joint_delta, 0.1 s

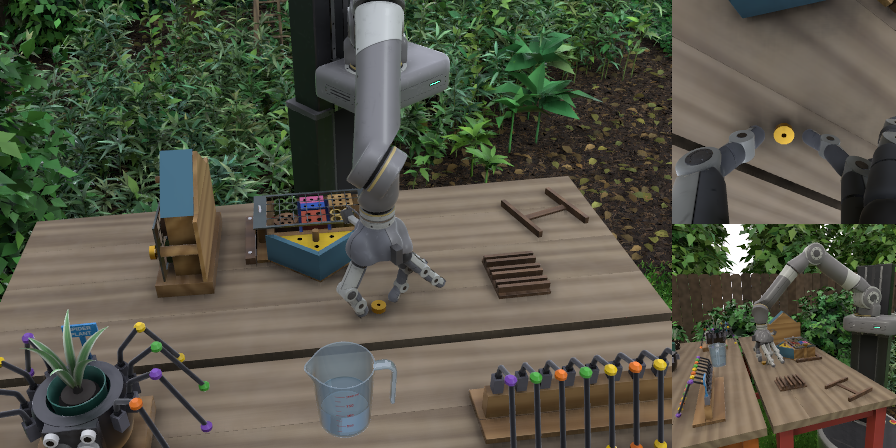R joints 42 48 -2 91 -10 48 -139, 498 -409 29, 0 1 -100, 16 99 1, 48, tips 0 -37 176, 30 122 159, 0 34 178, -30 118 163. Torso joints 763. Base. Camera 1219 -1091 863, -64 53 -56, 65 76 -4

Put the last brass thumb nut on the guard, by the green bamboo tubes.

R500499504507496488492499t500500500i500503497m500500500r500505496 B500500500
